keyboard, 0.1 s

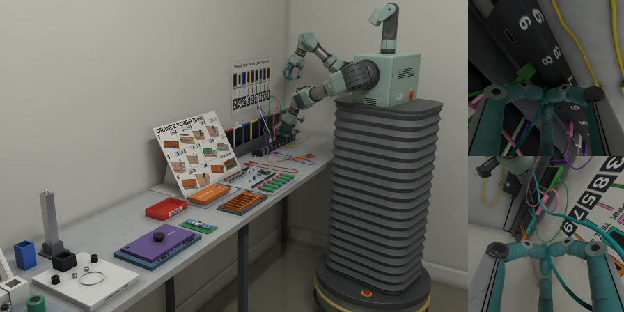R 307 331 2582, -36 91 21, -77 -42 49, 7, tips 0 -9 132, 12 6 132, -11 6 133. L 266 634 2478, -36 91 21, 76 42 -50, 9, tips 0 9 132, 13 -6 134, -13 -6 133. Base. Camera 679, 0 29 96, 100 0 0

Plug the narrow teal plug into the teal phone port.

R> x1 L> a1 r2 x1
